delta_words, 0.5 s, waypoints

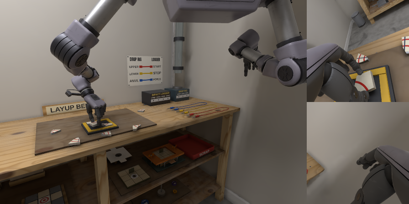R 552 45 965, 18 96 21, 65 -28 70, 96, tips 15 -12 123, 26 105 124, 5 106 125, -16 106 122, -40 102 103. L -286 283 776, 3 100 0, -85 3 53, 20, tips 15 -22 124, 22 -69 125, 5 -45 63, -12 -43 56, -28 -40 51. Base. Camera 338, 0 23 97, 100 0 0

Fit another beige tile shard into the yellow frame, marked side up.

R right 0 tipaway 0 L near 1 tipnear 1 cw 11 close 15t501487497i499511497r500500500l500500500 B500500500
